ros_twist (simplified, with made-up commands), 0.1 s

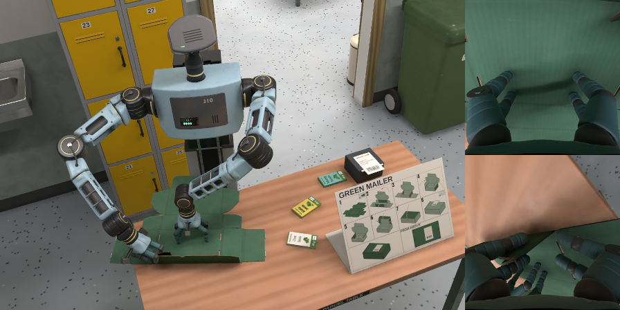R 448 -206 825, 4 47 -88, -49 -76 -43, 36, tips 19 -26 111, 19 26 110, -19 26 110, -19 -26 111. L 353 -76 816, 0 0 -100, -3 -100 0, 90, tips 19 53 131, 19 -53 131, -19 -53 131, -19 53 131. Base. Camera 1525 137 2223, -76 -2 -65, 4 100 -8

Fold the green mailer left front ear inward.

right_twist: {linear: {x: 0.000, y: 0.000, z: 0.000}, angular: {x: 0.00, y: 0.00, z: 0.00}}
right_gripper: {position: 0.037}
right_thumb: {thumb_x: 0.000, thumb_y: 0.000, thumb_z: 0.000}
right_index: {index_x: 0.000, index_y: 0.000, index_z: 0.000}
right_middle: {middle_x: 0.000, middle_y: 0.000, middle_z: 0.000}
right_ring: {ring_x: 0.000, ring_y: 0.000, ring_z: 0.000}
left_twist: {linear: {x: 0.000, y: 0.000, z: 0.000}, angular: {x: 0.00, y: 0.00, z: 0.00}}
left_gripper: {position: 0.075}
left_thumb: {thumb_x: 0.000, thumb_y: 0.000, thumb_z: 0.000}
left_index: {index_x: 0.000, index_y: 0.000, index_z: 0.000}
left_middle: {middle_x: 0.000, middle_y: 0.000, middle_z: 0.000}
left_ring: {ring_x: 0.000, ring_y: 0.000, ring_z: 0.000}
cmd_vel: {linear: {x: 0.000, y: 0.000}, angular: {z: 0.00}}
